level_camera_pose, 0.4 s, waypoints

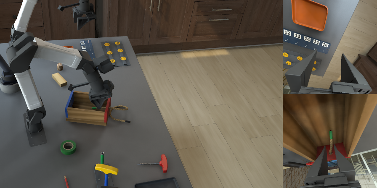R -93 1015 1068, 43 90 -4, 9 1 100, 24. L -273 950 1643, 0 100 -2, -39 1 92, 75. Camera 1075, 6 66 75, 100 -9 0
R477754517543590496509501600024 L432738661500600498461501592075

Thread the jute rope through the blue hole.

R478758517548588497509499600024
